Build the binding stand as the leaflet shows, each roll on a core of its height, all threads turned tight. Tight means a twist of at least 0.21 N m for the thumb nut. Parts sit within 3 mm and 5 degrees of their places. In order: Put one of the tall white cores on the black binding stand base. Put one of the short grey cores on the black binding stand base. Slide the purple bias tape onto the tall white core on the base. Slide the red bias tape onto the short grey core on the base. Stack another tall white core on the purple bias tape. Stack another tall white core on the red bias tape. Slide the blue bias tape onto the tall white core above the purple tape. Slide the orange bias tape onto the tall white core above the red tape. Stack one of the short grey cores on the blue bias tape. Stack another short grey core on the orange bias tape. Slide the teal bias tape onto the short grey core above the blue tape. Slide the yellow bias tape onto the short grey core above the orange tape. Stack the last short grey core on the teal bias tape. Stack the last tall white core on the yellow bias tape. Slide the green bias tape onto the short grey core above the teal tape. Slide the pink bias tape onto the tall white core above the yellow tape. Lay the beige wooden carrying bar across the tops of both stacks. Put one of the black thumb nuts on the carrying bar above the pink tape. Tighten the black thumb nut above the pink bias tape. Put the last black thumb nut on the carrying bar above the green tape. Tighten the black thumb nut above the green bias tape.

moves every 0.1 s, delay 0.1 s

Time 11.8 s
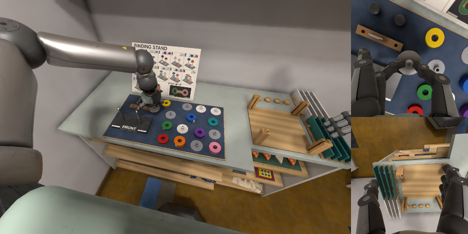C550 R644590308500600501402500520126t500425645i523574647m500574647r477574647e628503235 L468629377495594534598499517012t500515645i523415642m500485646r477411640e411531323 E512550

L465468486499470500500e495479490
L464472485500470500500e495476488
L462478484500470501500r500502501e498471486
L460484484499471501500e496477487
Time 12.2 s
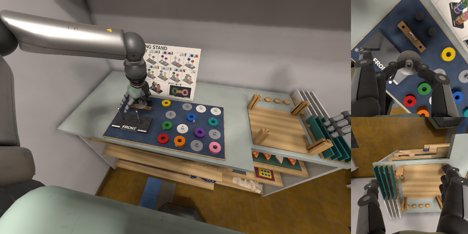C550 R644590308500600501402500520126t500425645i523574647m500574647r477574647e628503235 L453616370481594529581499558012t500515645i523416643m500485646r477416642e407520318 E512550

L461490485499473500500e492487489
L468496488499478500500r500502501e493491491
L477498491500485501500e498493494
L487499495500492501500e499497498
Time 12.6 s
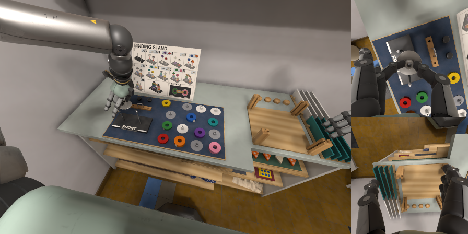C550 R644590308500600501402500520126t500425645i523574647m500574647r477574647e629503235 L436611364471594517550500586012t500515645i523416643m500485646r477418643e403512311 E512550

L495499497
hold
L499500499500500500500
hold
L496500499
